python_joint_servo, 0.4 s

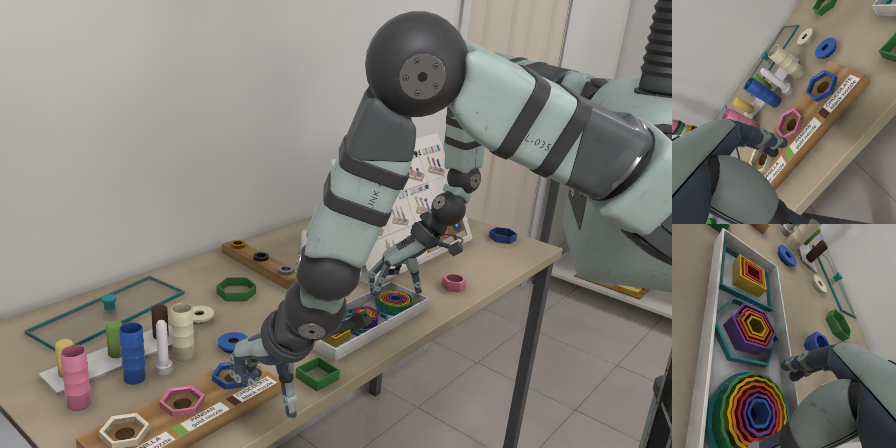R joints 104 39 -16 107 -43 21 -70, 392 -348 46, -1 1 -100, 94 34 0, 81, tips 13 -8 104, 20 88 105, 5 88 105, -8 34 55. L joints 121 14 -3 109 -22 16 -46, 500 194 147, -1 -1 -100, -86 51 0, 81, tips 12 9 104, 20 -87 105, 5 -88 105, -8 -34 55. Torso joints 806. Base. Camera 279 875 681, 19 -91 -38, -97 -22 5
right.servo_j([1.807, 0.673, -0.288, 1.861, -0.746, 0.366, -1.217])
right.gripper.move(0.081)
right.move_thumb(0.013, -0.008, 0.104)
right.move_index(0.020, 0.088, 0.105)
right.move_middle(0.005, 0.088, 0.105)
right.move_ring(-0.008, 0.034, 0.055)
left.servo_j([2.108, 0.241, -0.052, 1.909, -0.383, 0.273, -0.800])
left.gripper.move(0.081)
left.move_thumb(0.012, 0.009, 0.104)
left.move_index(0.020, -0.087, 0.105)
left.move_middle(0.005, -0.088, 0.105)
left.move_ring(-0.008, -0.034, 0.055)
torso.move(0.806)
base.move(0.000, 0.000, 0.000)

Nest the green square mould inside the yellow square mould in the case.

right.servo_j([1.849, 0.669, -0.312, 1.890, -0.744, 0.359, -1.219])
right.move_ring(-0.008, 0.034, 0.056)
left.servo_j([2.107, 0.241, -0.052, 1.908, -0.383, 0.273, -0.799])
left.move_thumb(0.013, 0.010, 0.104)
left.move_index(0.020, -0.088, 0.105)
